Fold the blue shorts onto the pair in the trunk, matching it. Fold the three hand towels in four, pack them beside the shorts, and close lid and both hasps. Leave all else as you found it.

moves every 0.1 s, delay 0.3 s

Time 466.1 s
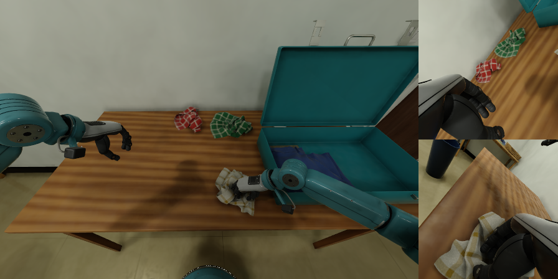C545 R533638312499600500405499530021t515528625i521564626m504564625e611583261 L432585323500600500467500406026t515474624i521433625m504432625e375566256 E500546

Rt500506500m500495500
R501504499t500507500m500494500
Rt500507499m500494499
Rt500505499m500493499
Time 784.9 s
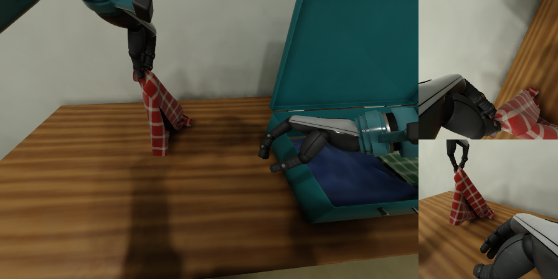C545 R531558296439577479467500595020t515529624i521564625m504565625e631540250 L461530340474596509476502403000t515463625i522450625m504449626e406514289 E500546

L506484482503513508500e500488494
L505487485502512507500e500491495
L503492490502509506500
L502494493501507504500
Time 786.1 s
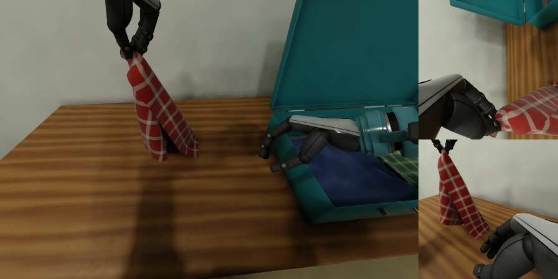C545 R531558296439577479467500595020t515529624i521564625m504565625e631540250 L466516326459587529442500418000t515463625i522450625m504449626e405502283 E500546

R500482499e497491498 L500481498e505493501
R500477499e497486498 L500477499e505487498
R500473499e496484499 L500473499e507484497
R500472499e496484500 L500472499e507483497
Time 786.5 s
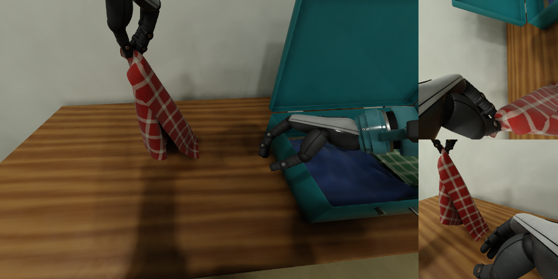C545 R531558297439577479467500595020t515529624i521564625m504565625e631542251 L466516327459586529442500418000t515463625i522450625m504449626e406504285 E500546

R500476500e496485499 L500475500e505484496
R500478500e497484498 L500478500e504483496
R500481500e497484497 L500481500e503485496
R500480500e497484497 L500480500e503484496
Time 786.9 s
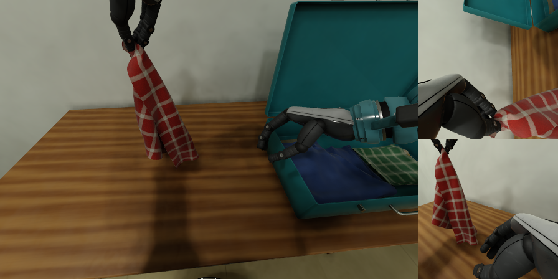C545 R531556302439577479467499594020t515529624i521564625m504565625e629545256 L465514331459586529443500418000t515463625i522450625m504449626e409507289 E500546

R500479500e497483497 L500479500e503483495
R500479500e497483498 L500479500e503483495
R500481501e497484498 L500481501e503485496
R500481501e497485498 L501482501e503485497
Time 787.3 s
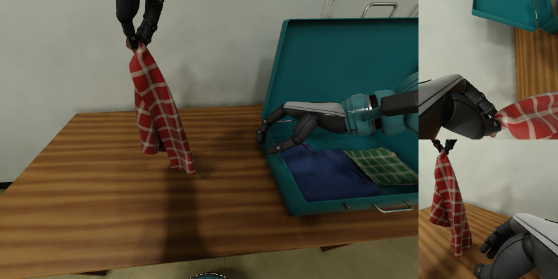C545 R531556306439577479467499594020t515529624i521564625m504565625e628547259 L466515336459586529442500418000t515463625i522450625m504449626e410510292 E500546

R500481501e497485497 L500481501e503485496
R500480500e496484498 L500480500e504484497
R500480500e496484498 L500480501e504484497
R500480501e496485498 L500481501e505486498
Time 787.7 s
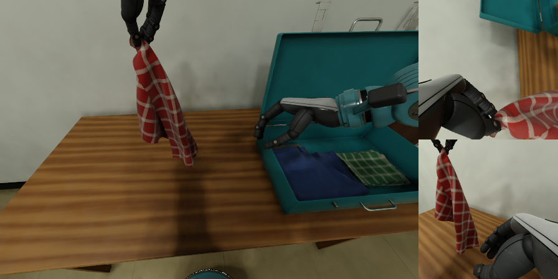C545 R531557310439577479467500594020t515529624i521564625m504565625e626549262 L466515340459586529443500418000t515463625i522450625m504449626e412511294 E500546

R500483501e496485497 L500483501e504487498
R500489501e496489497 L500488501e503491499
R500495501e497497499 L500495502500500500500e503499501
Le503504502
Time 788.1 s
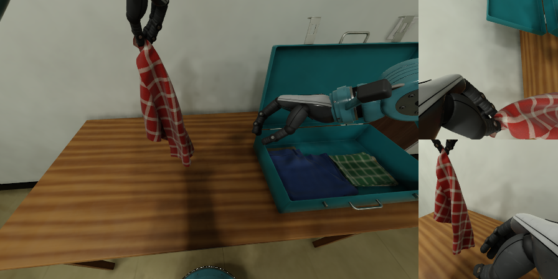C545 R531557314439577479467499595020t515529624i521564625m504565625e625552266 L466516344459586529443500418000t515463625i522450625m504449626e414514297 E500546

R500500501499500500500
hold
hold
hold
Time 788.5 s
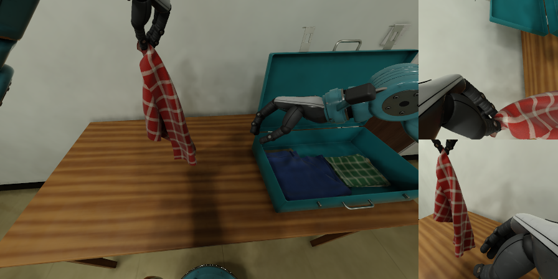C545 R531560317439577479467500595020t515529624i521564625m504565625e624555267 L465519347459587529443500418000t515463625i522450625m504449626e415518299 E500546

hold
hold
hold
hold
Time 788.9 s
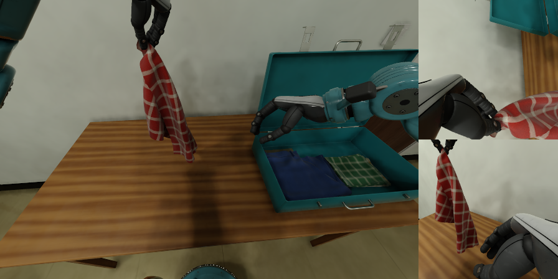C545 R531560317439577479467500594020t515529624i521564625m504565625e624554267 L466518347459586529443500418000t515463625i522450625m504449626e415518299 E500546

L500500500
hold
hold
hold
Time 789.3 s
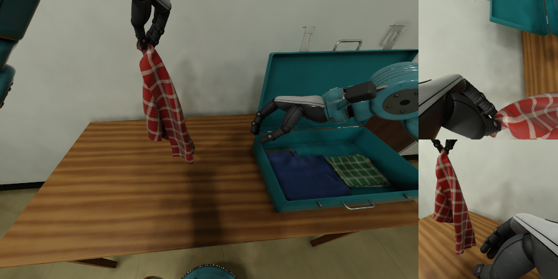C545 R531560317439577479467500594020t515529624i521564625m504565625e624554267 L466518347459586529442500418000t515463625i522450625m504449626e415518299 E500546

hold
hold
hold
hold
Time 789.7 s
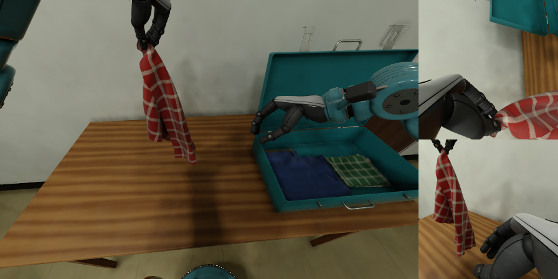C545 R531560317439577479467500595020t515529624i521564625m504565625e624554267 L466518347459586529442500418000t515463625i522450625m504449626e415518299 E500546

hold
hold
hold
hold
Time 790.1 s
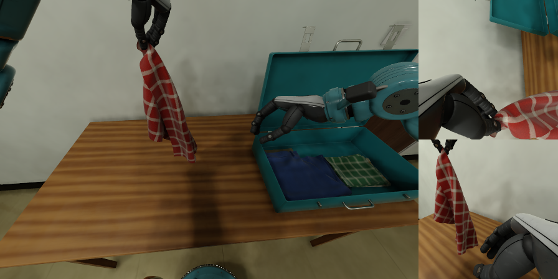C545 R531560317439577479467500595020t515529624i521564625m504565625e624554267 L466518347459586529443500418000t515463625i522450625m504449626e415518299 E500546

hold
hold
hold
hold
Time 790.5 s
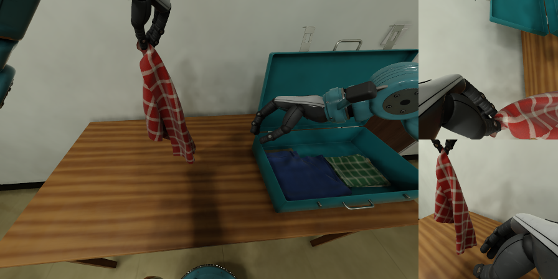C545 R531560317439577479467500595020t515529624i521564625m504565625e624554267 L466518347459586529443500418000t515463625i522450625m504449626e415518299 E500546

hold
hold
hold
hold
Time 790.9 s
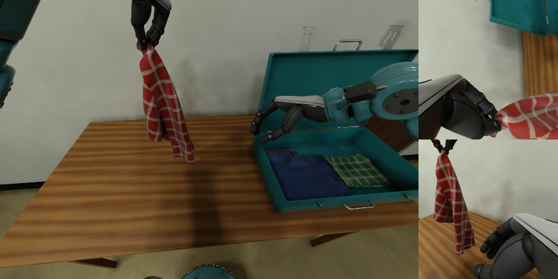C545 R531560317439577479467500595020t515529624i521564625m504565625e624554267 L466518347459586529442500418000t515463625i522450625m504449626e415518299 E500546

hold
hold
hold
hold
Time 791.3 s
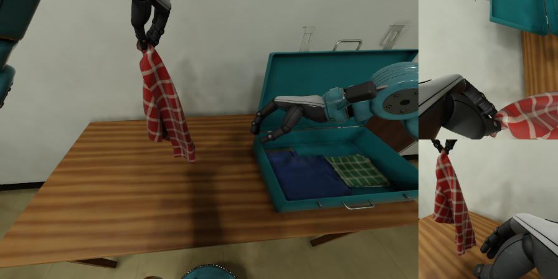C545 R531559317439577479467500595020t515529624i521564625m504565625e624554267 L466518347459586529442500418000t515463625i522450625m504449626e415518299 E500546

hold
hold
hold
R499502501500501501500t500494500i500506500m500506500 L501500500499497499500
R499505502500502502500t500491500i500509500m500509500 L503500500499493498500e504493499
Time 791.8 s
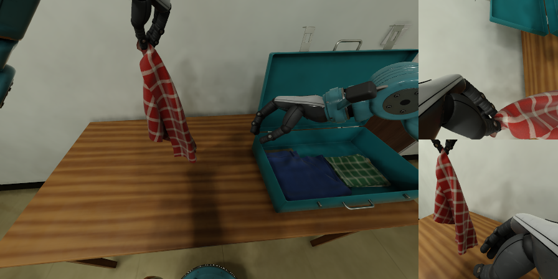C545 R531559317439577479467500595020t515529624i521564625m504565625e624554267 L466518347459586529442500418000t515463625i522450625m504449626e415518299 E500546

R498508503500504503500 L504500501499490498500e503487497
R497510505499505504500 L505501501499488497500e503485496
R497512505499505504500 L505501501499486496500e506486497
R497512505499505504500 L505501502499486496500e508485497
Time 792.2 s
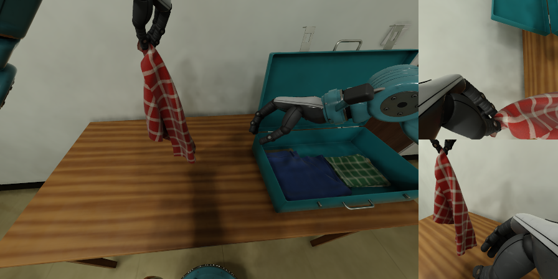C545 R531560317438576480469500595029t515525624i521569625m504569625e624555266 L466518347459587526446500416000t515463625i522450625m504449626e416517299 E500546

R497511505500505504500 L506501501499486497500e509483496
R497511505500505504500 L505501501499486497500e508486496
R497512505499505504500 L505501501500486496500e510486497
R496512505499505504500 L505501501499486496500e510486496
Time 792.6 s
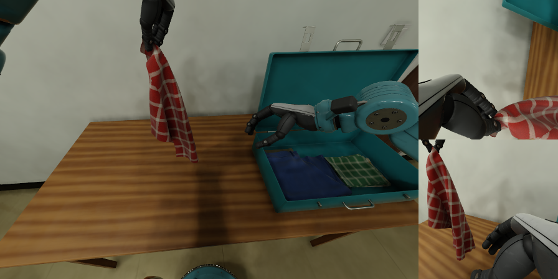C545 R529565319432572483476499597038t515521624i521573625m504574625e624558264 L468519347459590517463501407000t515463625i522450625m504449626e419510297 E500546

R496512505499505504500 L504501501499486497500e511487496
R496512504499505504500 L504502501499487497500e512486496
R497512505500505504500 L505502502499487497500e512488496
R497512504500505504500 L505501501499486496500e513488496
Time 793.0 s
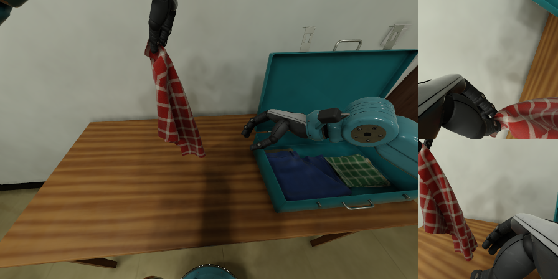C545 R527570322427567488483499598038t515520624i521573625m504574625e624561263 L470520347461592508484501401000t515463625i522450625m504449626e423504296 E500546

R496513504500506504500 L504501501499486496500e513489496
R496512504500507504500 L504501502500487495500e511489495
R495513504500507504500 L504502502500487494500e510491496
R495512504500507505500 L504502502499487494500e511492496
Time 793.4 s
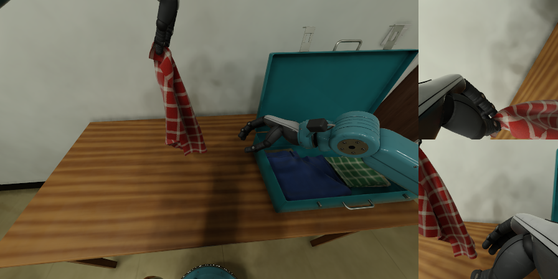C545 R526575324423563492490499599038t515520624i521573625m504574625e623565262 L472520347465594498504500400000t515463625i522450625m504449626e428499294 E500546

R495513504501507505500 L504502503499487494500e512492496
R495514504501507504500 L504502503499487494500e512492496
R495513504501507504500 L504502503499487494500e512494497
R495513504500507504500 L504502503500487494500e511497499
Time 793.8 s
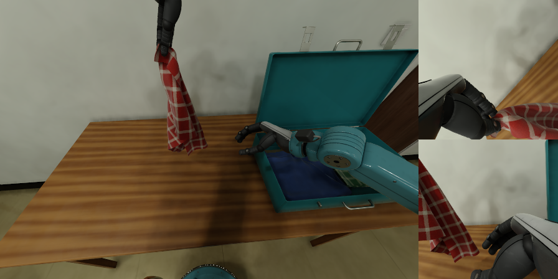C545 R524580326418558500500499600038t515520624i521573625m504574625e621570260 L474521348473596491523498403000t514463625i522450625m504449626e433495292 E500546

R495514504500507504500 L503502503500487495500
R495514504501507504500 L503502503499487495500e512500500
R495514503501507504500 L503503503499487494500
R495514503500507504500 L504502503499487494500e511500500
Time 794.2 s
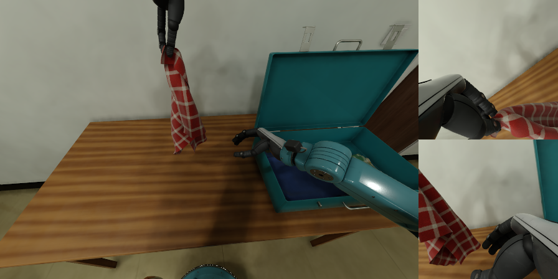C545 R521585328415552509510499600038t515520624i521573625m504574625e617578257 L476522349484598486541494409000t514463625i522450625m504449626e438493291 E500546

R494514503500507504500 L503502502499487494500e510501501
R494513503501508504500 L503502502499487495500
R495513502501508504500 L503503502500487495500
R495513501501507504500 L503502501500487494500
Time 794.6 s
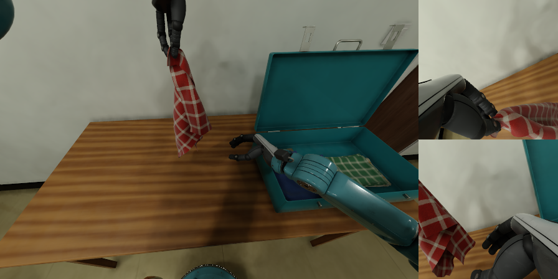C545 R519591330414547518520499598038t515520624i521573625m504574625e612587253 L478523350495598482557488419000t514463625i522450625m504449626e442493291 E500546

R495513501501507503500 L502501500500487494500
R495512501501507503500 L502502499501487495500
R495512501501507503500 L503502500501487496500
R496512501502508502500 L503502500501486496500
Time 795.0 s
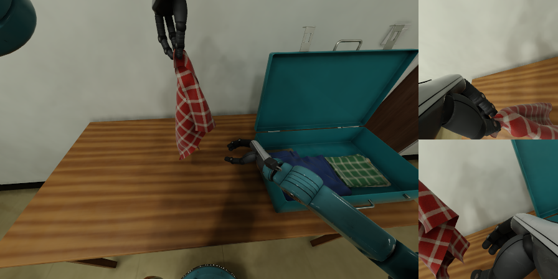C545 R517596331413542528530499595038t515520624i521573625m504574625e604596247 L480524351507598482570482431000t514463625i522450625m504449626e446495292 E500546

R496512501502508502500 L503502500501486495500
R495511500501507503500e478513484 L502502499501487495500
R495511500501507503500e477511484 L502501499501487495500
R495512500501508502500e475511483 L502501500501486495500e501496498
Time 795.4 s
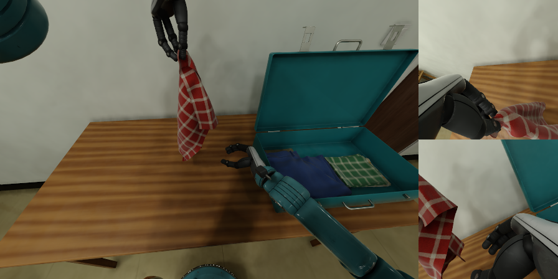C545 R515601332415538537540499592038t515520624i521573625m504574625e595603241 L482525351517598485581478446000t514463625i522450625m504449626e447496293 E500546

R495511500502508502500 L502502500501486495500
R496512500502507503500 L502501499502487496500
R496512500501507503500 L502502499501487496500
R496511500501508502500e475506486 L502502500501487495500
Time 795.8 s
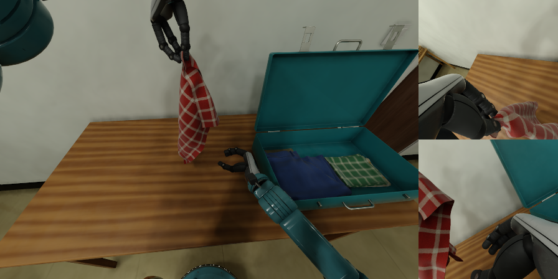C545 R513606333419534547550499587038t515520624i521573625m504574625e585608234 L483526351526596491588472463000t514463625i522450625m504449626e448496293 E500546

R496510500501507502500e479504488 L502502500501488495500e498498499
R496508499501506502500e482502490 L501501499501489496500
R497506499501504502500e487501493 L501500499501491497500
R497505499501503501500e492501496 L501500499500494498500
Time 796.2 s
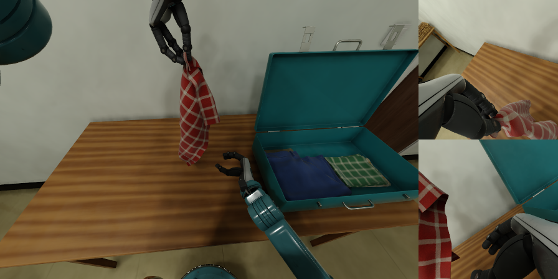C545 R512610333423530556559499581038t515520624i521573625m504574625e574611227 L484526351534594499592467480000t514463625i522450625m504449626e448496293 E500546

hold
L500500500
hold
hold
